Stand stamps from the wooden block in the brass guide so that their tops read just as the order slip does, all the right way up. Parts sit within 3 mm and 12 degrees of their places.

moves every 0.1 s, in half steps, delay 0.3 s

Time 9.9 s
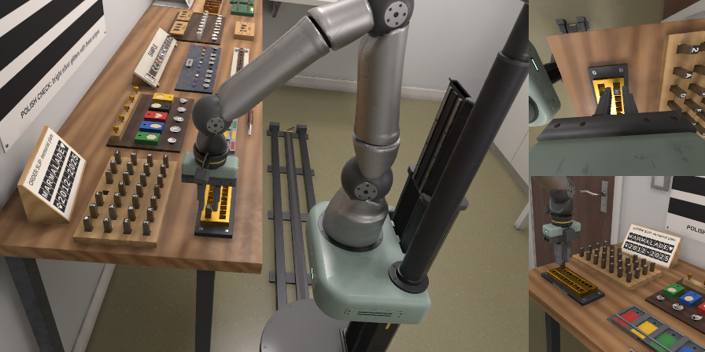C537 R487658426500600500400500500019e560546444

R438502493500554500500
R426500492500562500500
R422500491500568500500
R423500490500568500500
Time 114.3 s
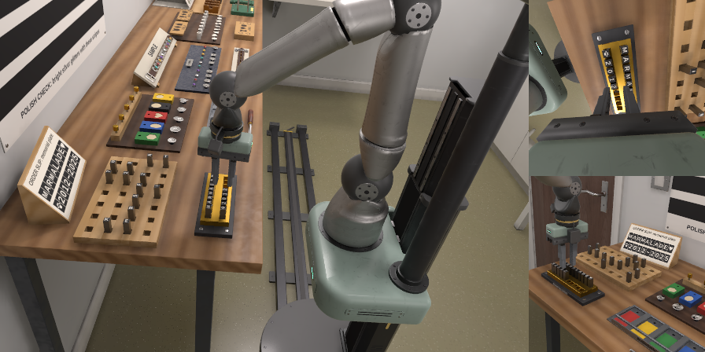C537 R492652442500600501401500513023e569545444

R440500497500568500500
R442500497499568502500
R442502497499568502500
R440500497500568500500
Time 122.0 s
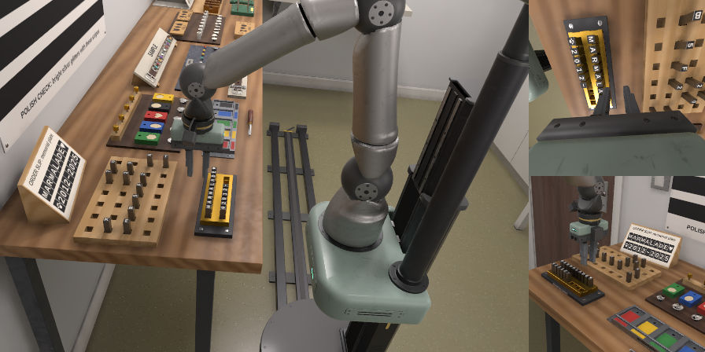C537 R476652448501600500400501498023e556547447

R408500509
R410502507
R418508506
R431512506
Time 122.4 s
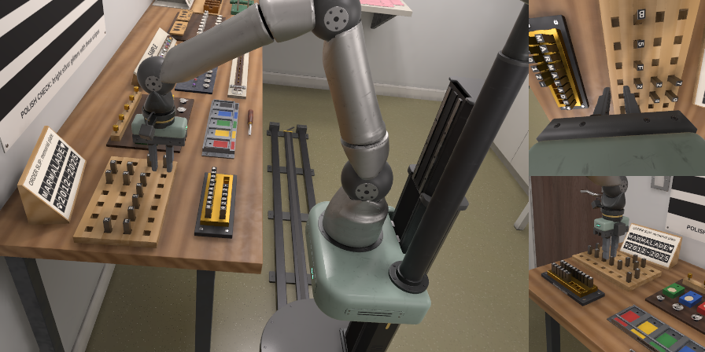C537 R457652450501600500400501499023e538553450

R452514504
R473516502
R489510502
hold
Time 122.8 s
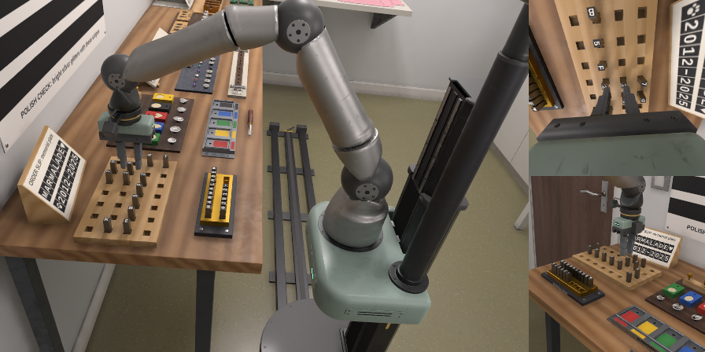C537 R439653451501600500400501499023e523561452

hold
hold
hold
R500518500
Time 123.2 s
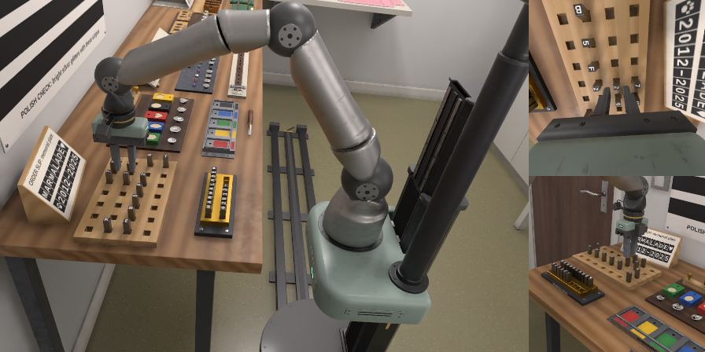C537 R435656452501600500400501498023e519564452

R500534497499498502500
R498532499
R502518501500500500500
R500510500
hold
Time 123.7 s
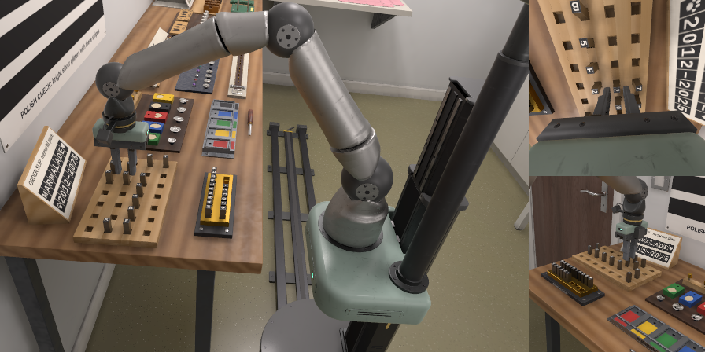C537 R436658452500600500400500498023e518565453

hold
R500498500500500500477
hold
hold
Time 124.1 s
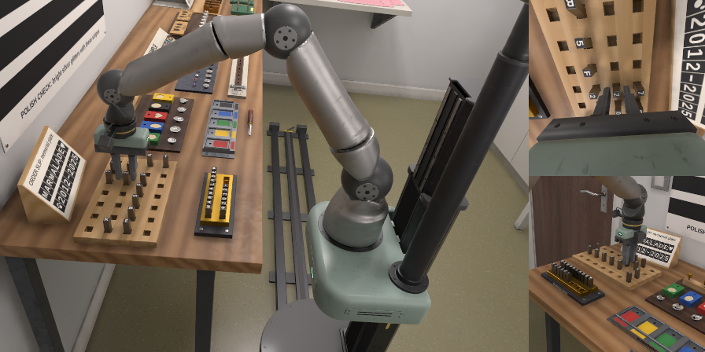C537 R435662451500600500400500498023e518565453

hold
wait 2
R500488500
R502472501
R504454501
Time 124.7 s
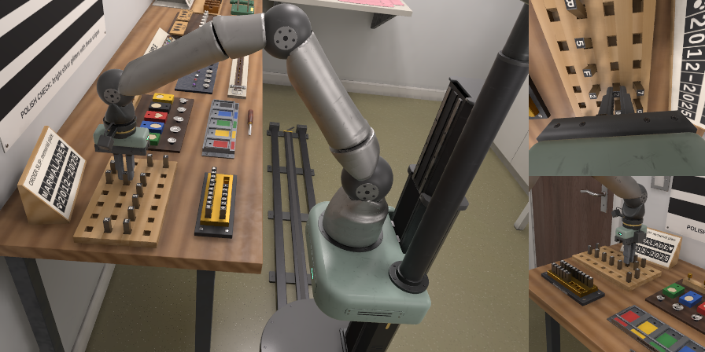C537 R435662451500600500400500498011e518565453

R510446500
R528448499
R550458497
R571476498
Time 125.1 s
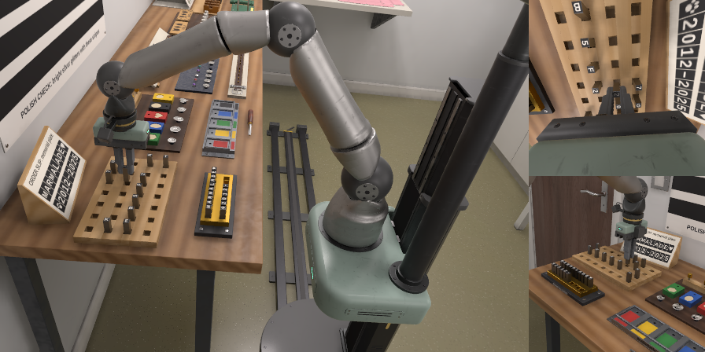C537 R436656452500600500400500498011e520563452

R586492499
R593498499
R594500498
R594500498
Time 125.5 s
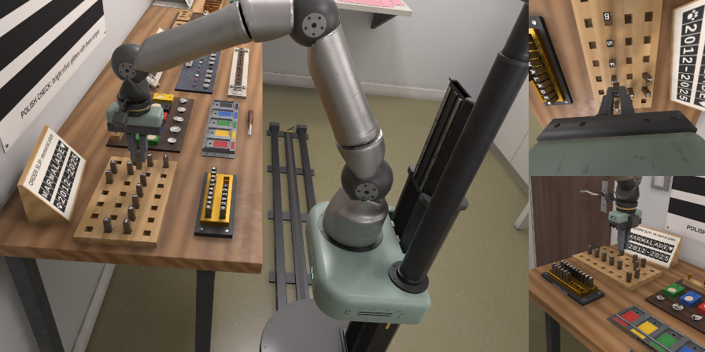C537 R444647451500600500400500498011e531556451

R596500499
R593500499500502500500
R591500498
R583502499
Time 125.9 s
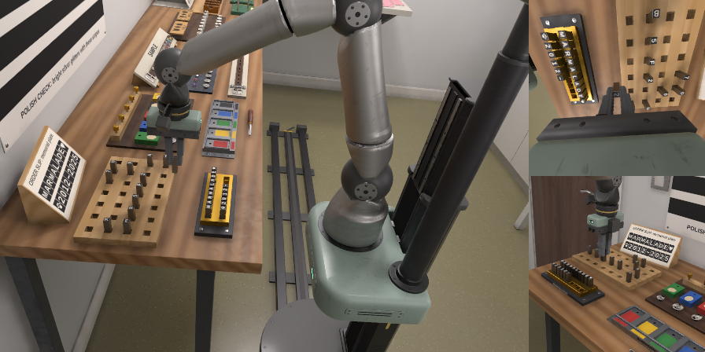C537 R467647451500600500400500498011e549549449

R571504498
R548506499
R527506500
R510504500
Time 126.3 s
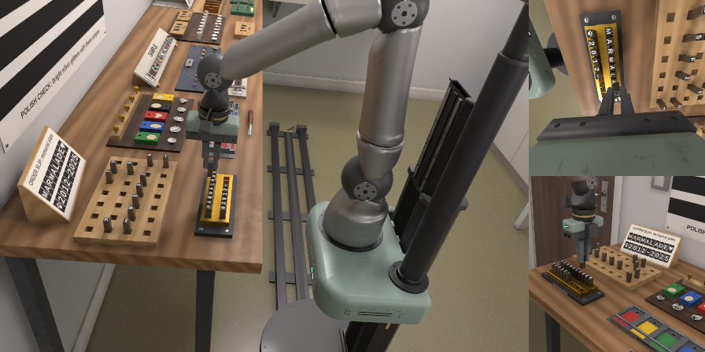C537 R485647450499600500400499499011e567545445

hold
R500500500
hold
R500502500
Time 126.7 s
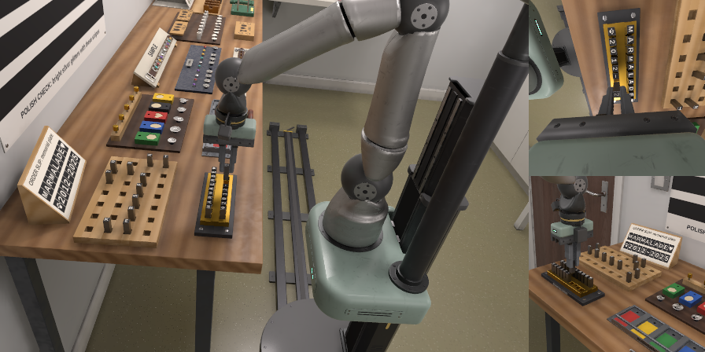C537 R495649450499600500400499499011e574545444

R500516500
R500532500501500498500
R500538500
R500536500
R500528500
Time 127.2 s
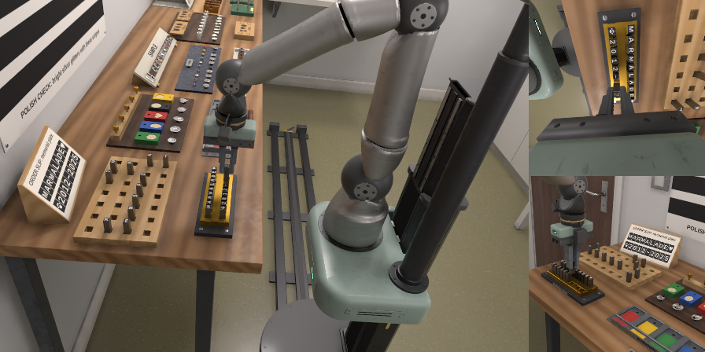C537 R495650450500600500400500499011e573545444

R500520500
R501516498
R500512500500500500510
R500506500500500500508
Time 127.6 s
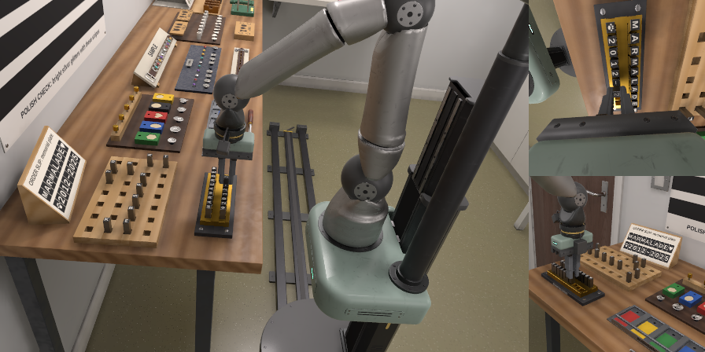C537 R495658450500600501400500499011e567545445

hold
hold
hold
hold
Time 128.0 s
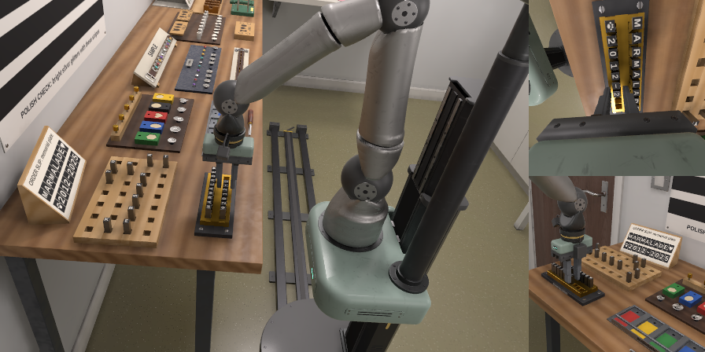C537 R495661450500600501400500499019e566546445

hold
R500482500
R500464500
R494460501
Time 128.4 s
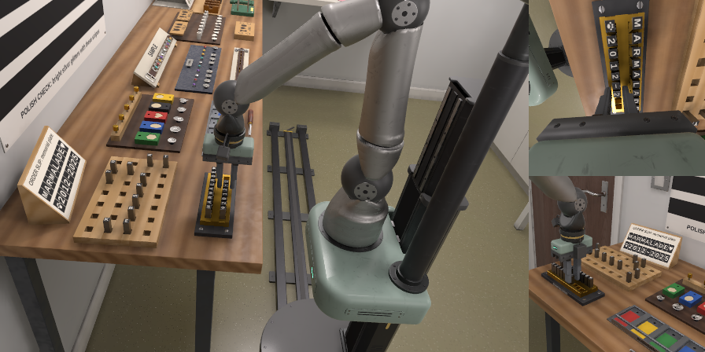C537 R495661450500600501400500499019e566546445

R486468502500500500504
R468482506
R447494511
R426500515
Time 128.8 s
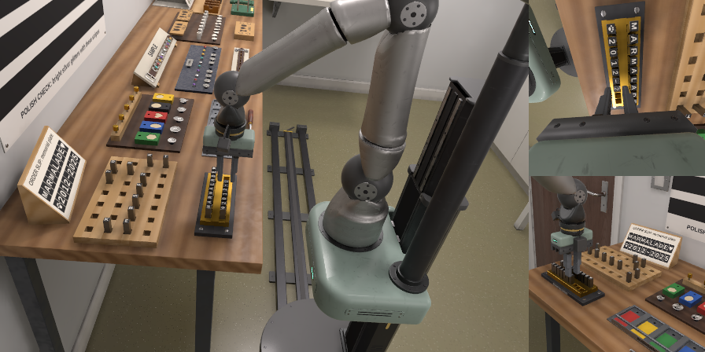C537 R495655450500600501400500499019e569545445

R414500515
R408502516
R407502518
R407500518
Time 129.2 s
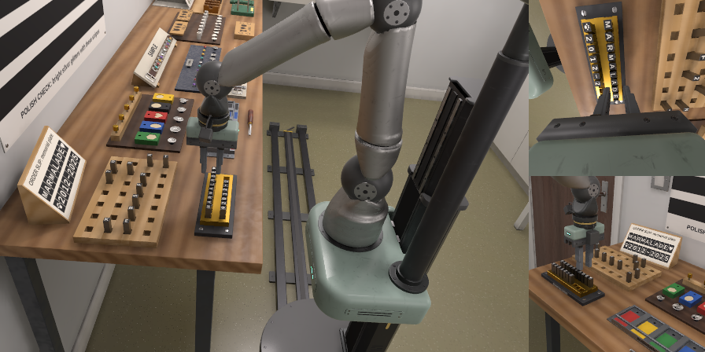C537 R483652453500600501400500499023e560546447

R408500516
R408500516499498502500
R410502517
R420506517
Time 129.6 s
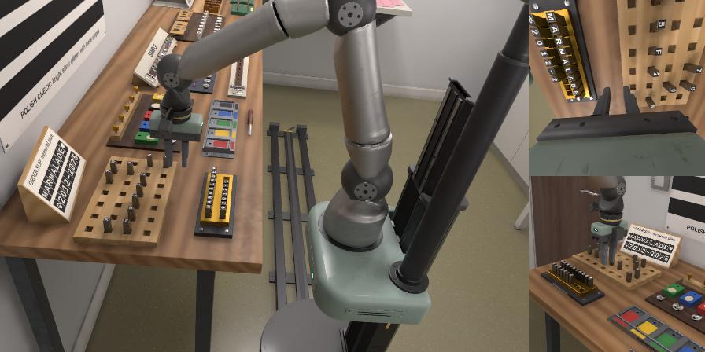C537 R463652456501600501400501499023e542551451

R430512513
R451514509
R474516505
R489510504
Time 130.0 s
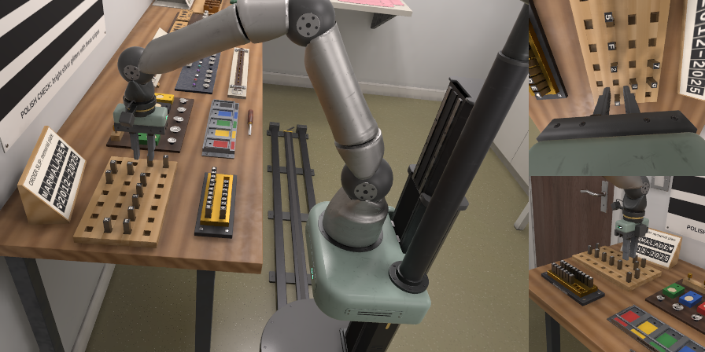C537 R443653460500600500400500498023e526560455

hold
R500500500
hold
R501502498
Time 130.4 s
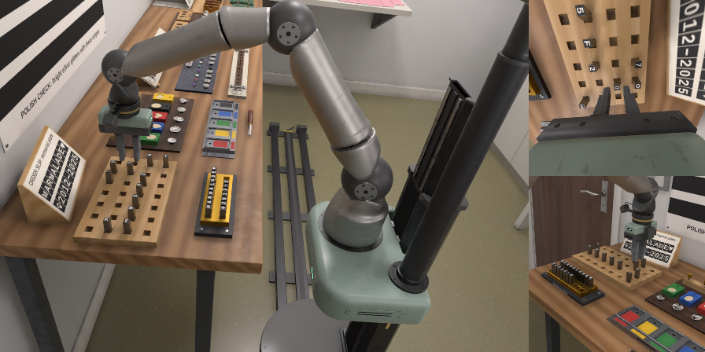C537 R436655461500600500400500498023e520564456

R501518498
R500532500
R500530500
R500518500
R500508500
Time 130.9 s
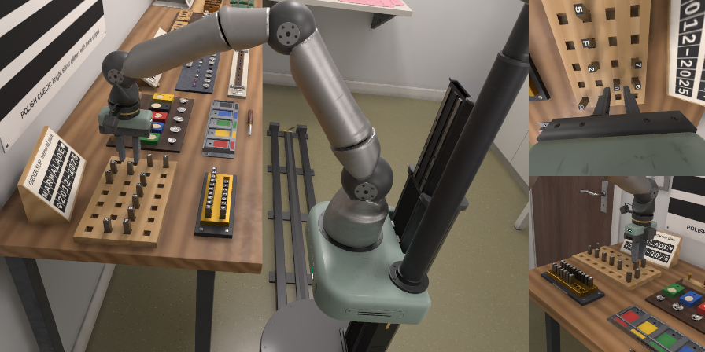C537 R436657461500600500400500498023e519564456

R500504500
hold
R500500500500500500477
hold
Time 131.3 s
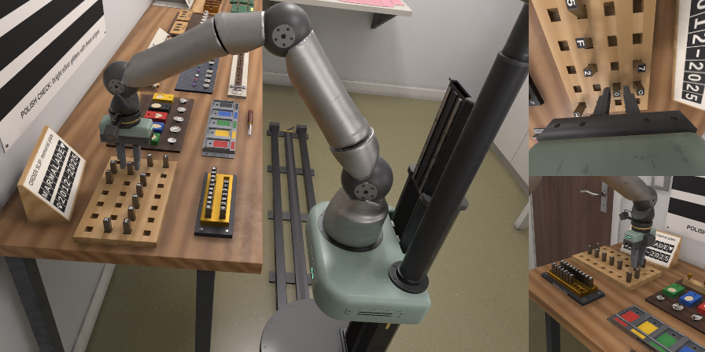C537 R435662461500600500400500498023e518566456

hold
hold
hold
hold
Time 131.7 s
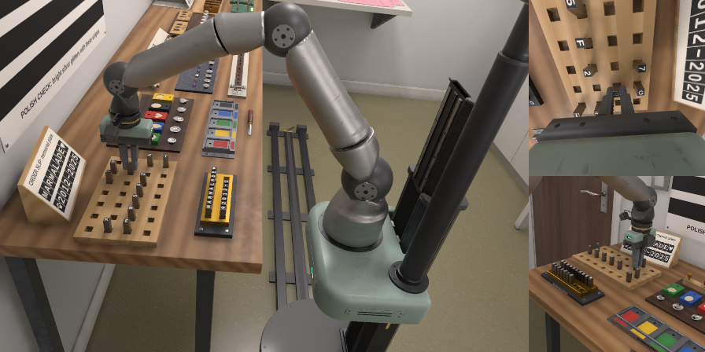C537 R435662461500600500400500498011e518566456

R500486500
R500472500
R503456500
R510444500
R530446497
R550458493
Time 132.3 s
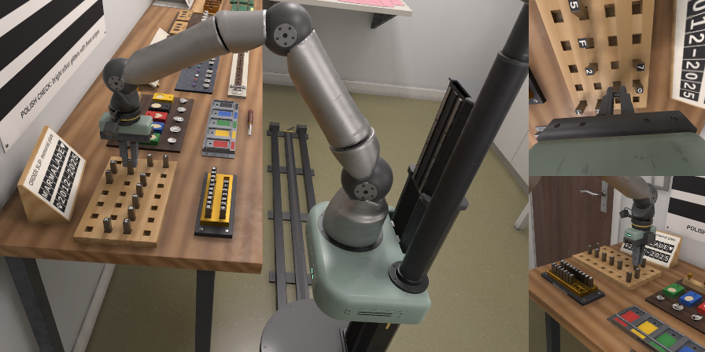C537 R435660461500600500400500498011e519565456

R572476491
R587492490
R591500488
R594500488500502497500
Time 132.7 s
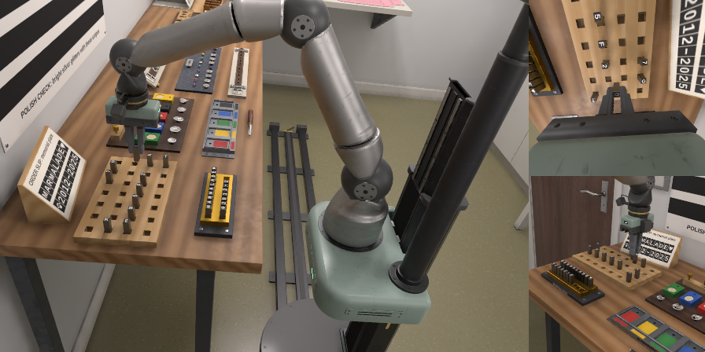C537 R442648461499600500400499498011e527559455

R594500488
R594500488
R594498488500500500500
R591498488
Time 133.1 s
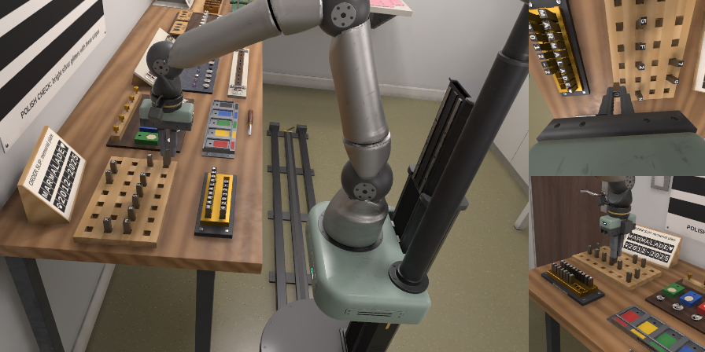C537 R459647458500600500400500498011e544551451

R582502491
R570506493
R549506494
R528506496
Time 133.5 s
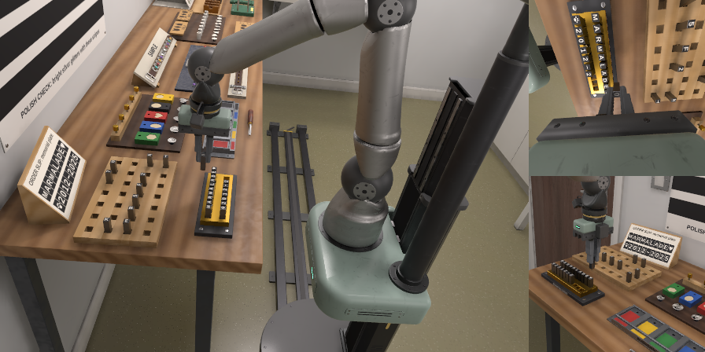C537 R481647456500600500400500499011e563546447

R511504498
hold
hold
hold
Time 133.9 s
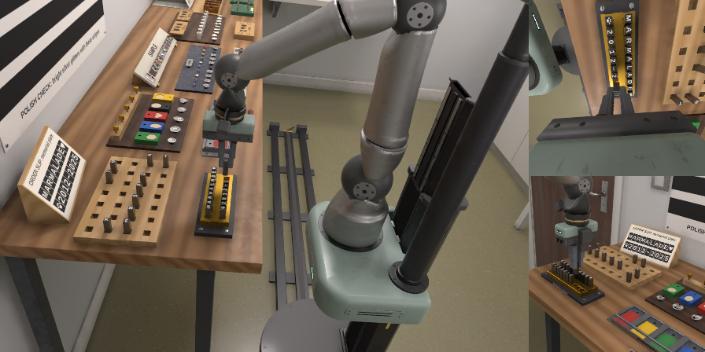C537 R494648454500600500400500499011e573545444

R500518500
R500536500
R500540500
R500534500
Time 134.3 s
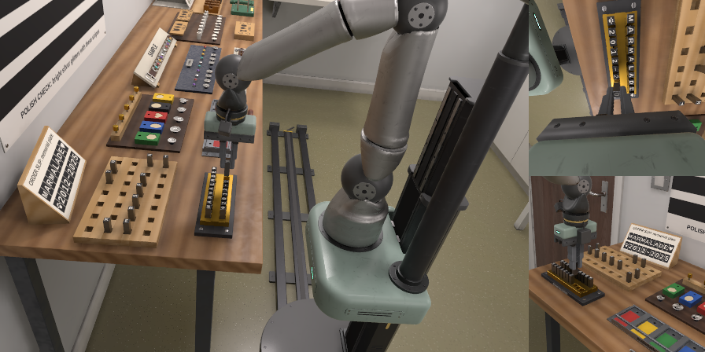C537 R495649454500600500400500499011e573545444

R500528500
R500520500
R500514500
R500512500500500500510
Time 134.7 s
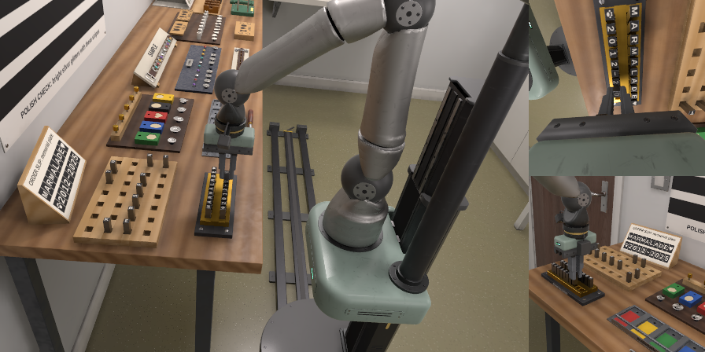C537 R495657454500600500400500499011e568545445

R500506500500500500508
hold
R500500500
hold
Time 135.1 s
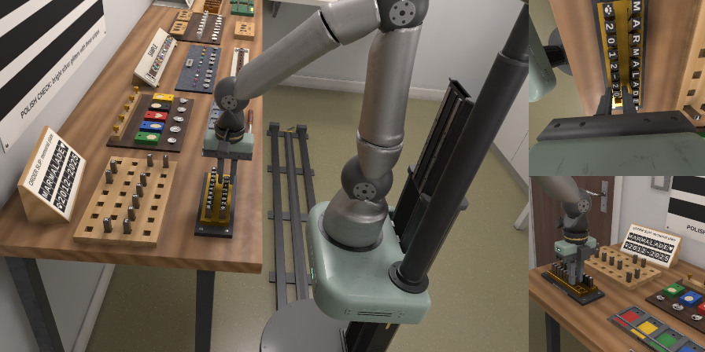C537 R495660454500600500400500499016e565546446

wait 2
R500482500
R500464500
R496460499
R486468499500500500504
R468482499
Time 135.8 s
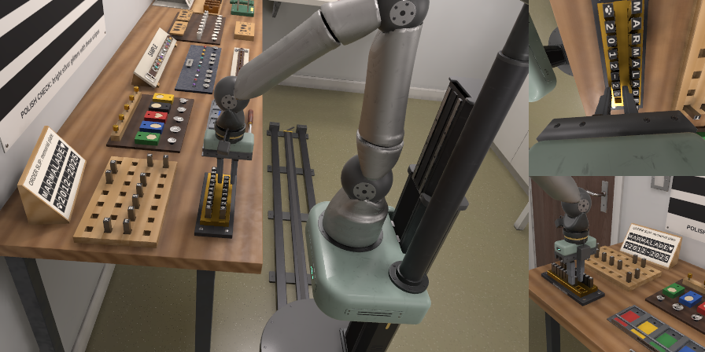C537 R495659454500600500400500499019e566546446

R447494498
R425500497
R414500495
R409502495
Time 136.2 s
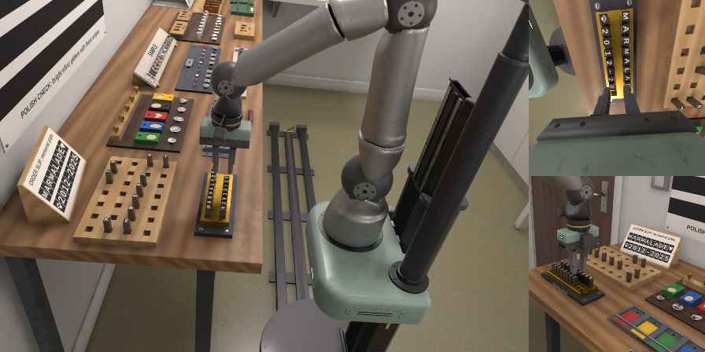C537 R491652454500600500400500499023e568545445

R406502495
R406500495
R411500496
R418506496
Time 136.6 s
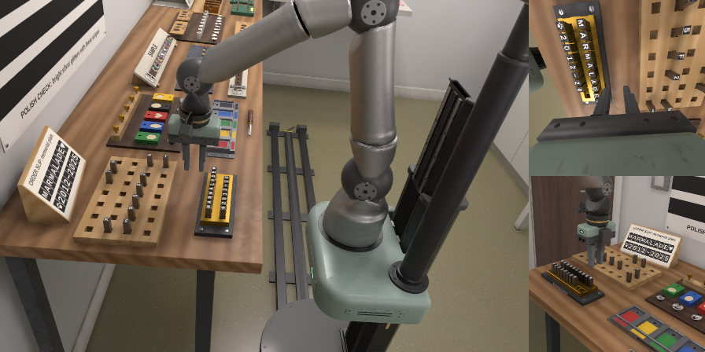C537 R476652453500600500400500499023e551548449

R431512496
R452516497e456524512
R473514500
R487508500
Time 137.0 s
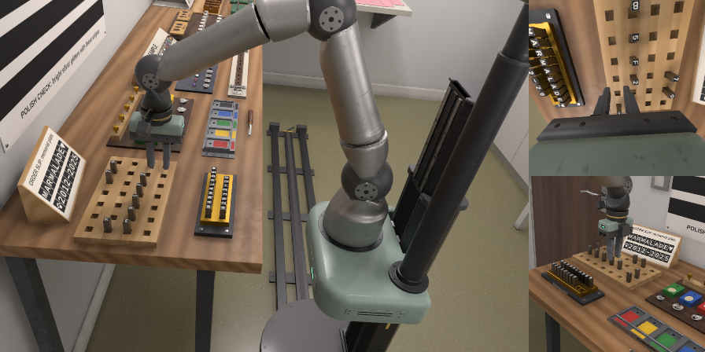C537 R453653452500600500400500499023e534555451

hold
hold
hold
R500518500500498500500
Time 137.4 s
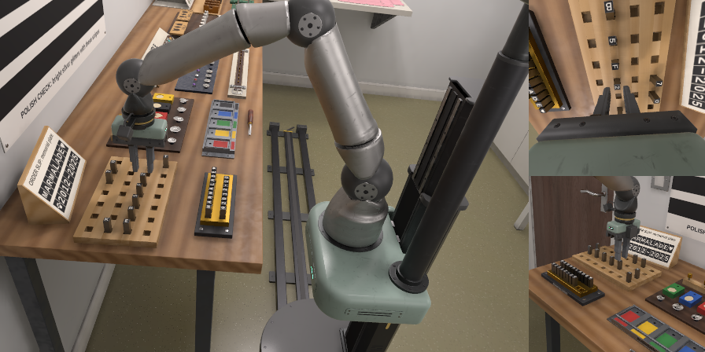C537 R446655452500600500400500499023e528559453

R500534500
R499532502
R502520501
R500510500
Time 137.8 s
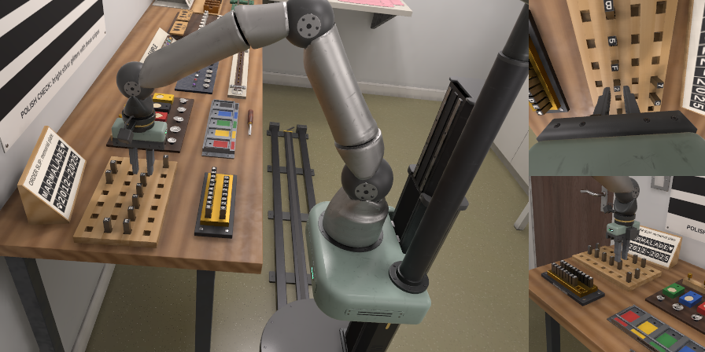C537 R446658452500600500400500498023e527559453

hold
hold
R500500500500500500477
hold
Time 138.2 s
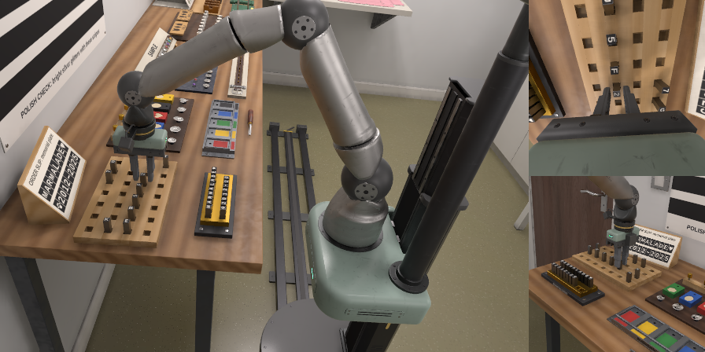C537 R446662452500600500400500498023e525560454

hold
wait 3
R500486500
R500472500
R504456501
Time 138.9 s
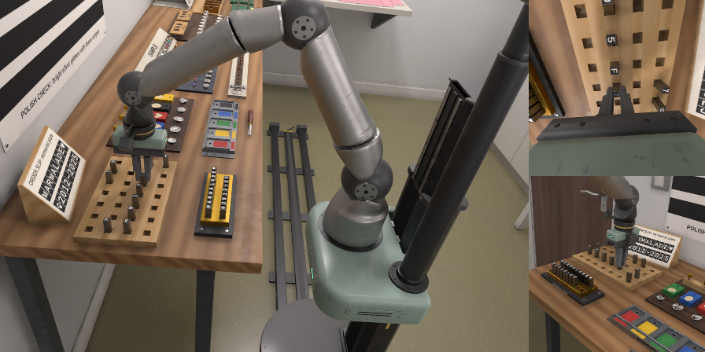C537 R446662452500600500400500498011e525560454

R512446501
R529446504
R550458507
R573476509
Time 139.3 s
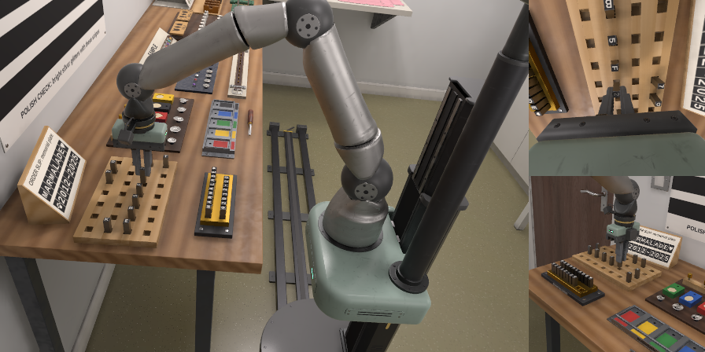C537 R446656452500600500400500498011e528559453

R587492510
R595500513
R595500513500502500500
R593500512
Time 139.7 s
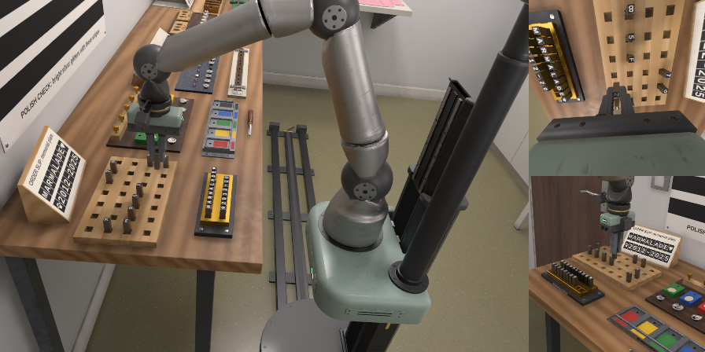C537 R457647453500600500400500498011e540552452

R592500511
R583502512500500497500
R572504511
R548506506
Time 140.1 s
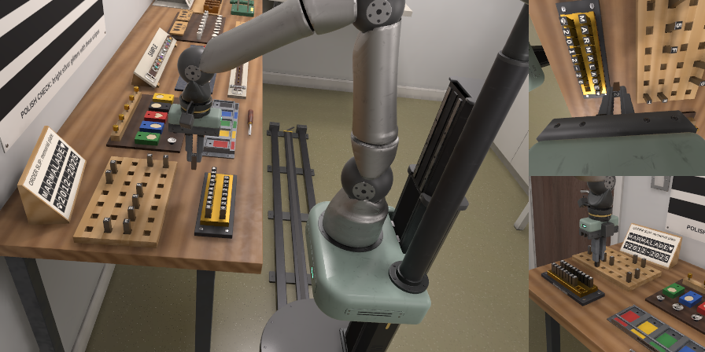C537 R475647456499600500400499499011e558547448

R528506503
R513504502
hold
hold
